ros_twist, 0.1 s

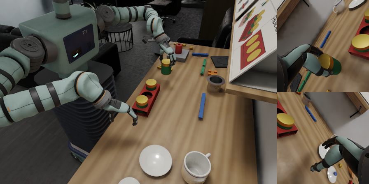R 461 -215 131, 0 0 -100, 94 34 0, 72, tips 12 -3 104, 18 81 105, 3 81 105. L 466 225 133, 0 1 -100, -96 29 0, 49, tips 13 -7 105, 18 -68 105, 3 -69 105. Base. Camera 713 -519 606, -38 65 -66, 88 46 -5

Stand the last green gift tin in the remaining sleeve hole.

right_twist: {linear: {x: 0.000, y: 0.000, z: 0.000}, angular: {x: 0.00, y: 0.00, z: 0.00}}
right_gripper: {position: 0.072}
right_thumb: {thumb_x: 0.000, thumb_y: 0.000, thumb_z: 0.000}
right_index: {index_x: 0.000, index_y: 0.000, index_z: 0.000}
right_middle: {middle_x: 0.000, middle_y: 0.000, middle_z: 0.000}
left_twist: {linear: {x: -0.037, y: -0.182, z: 0.110}, angular: {x: 0.00, y: 0.00, z: 0.00}}
left_gripper: {position: 0.034}
left_thumb: {thumb_x: 0.000, thumb_y: 0.000, thumb_z: 0.000}
left_index: {index_x: 0.000, index_y: 0.000, index_z: 0.000}
left_middle: {middle_x: 0.000, middle_y: 0.000, middle_z: 0.000}
cmd_vel: {linear: {x: 0.000, y: 0.000}, angular: {z: 0.00}}
